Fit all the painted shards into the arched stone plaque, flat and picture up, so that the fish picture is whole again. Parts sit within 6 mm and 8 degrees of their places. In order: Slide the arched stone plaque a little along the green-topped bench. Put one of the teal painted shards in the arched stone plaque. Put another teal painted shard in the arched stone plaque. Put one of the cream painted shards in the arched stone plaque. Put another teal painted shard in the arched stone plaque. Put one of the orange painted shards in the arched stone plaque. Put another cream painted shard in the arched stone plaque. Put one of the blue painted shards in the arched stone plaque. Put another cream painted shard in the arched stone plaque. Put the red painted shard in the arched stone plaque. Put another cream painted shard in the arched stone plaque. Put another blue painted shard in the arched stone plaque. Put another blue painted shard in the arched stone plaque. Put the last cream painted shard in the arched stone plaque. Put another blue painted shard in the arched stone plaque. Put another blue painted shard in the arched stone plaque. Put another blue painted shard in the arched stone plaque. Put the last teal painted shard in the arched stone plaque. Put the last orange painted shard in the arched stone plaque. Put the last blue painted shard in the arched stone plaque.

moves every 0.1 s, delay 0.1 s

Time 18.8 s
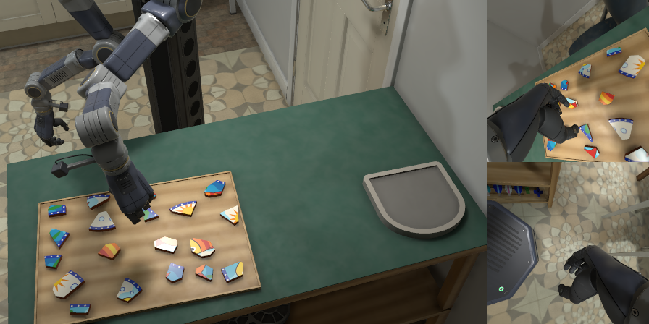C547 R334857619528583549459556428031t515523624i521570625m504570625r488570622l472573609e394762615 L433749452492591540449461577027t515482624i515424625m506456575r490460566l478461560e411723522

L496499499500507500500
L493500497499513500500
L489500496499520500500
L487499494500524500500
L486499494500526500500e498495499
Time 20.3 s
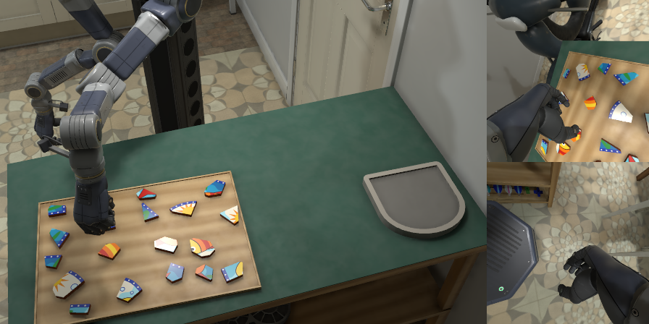C547 R334857619528583549459556428031t515523624i521570625m504570625r488570622l472573609e394762615 L420750445526591532528461588027t515482624i515424625m506456575r490460566l478461560e411721521

hold
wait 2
L508499504497500502500
L517499506494500505500
L529499510490500508500
L536498513487500510500e499519512
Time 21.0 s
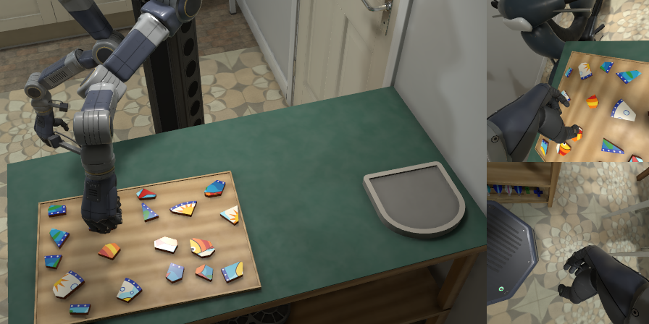C547 R334857619528583549459556428031t515523624i521570625m504570625r488570622l472573609e394762615 L425750446521594526530469590027t515482624i515424625m506456575r490460566l478461560e411723523

L533498512488500509500
L524499509492500506500
L513499505496500503500
L505499502
hold
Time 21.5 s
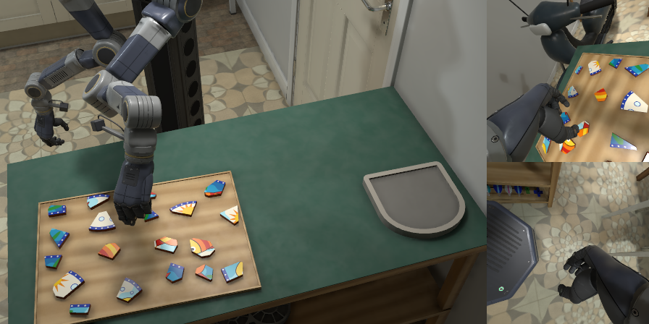C547 R334857619528583549459556428031t515523624i521570625m504570625r488570622l472573609e394762615 L437749450509599510533487594027t515482624i515424625m506456575r490460566l478461560e411731527

L500500501500500500500
hold
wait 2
L507498502500499500500t500502500i500498500
L516498504499498501500
L530500507499496501500
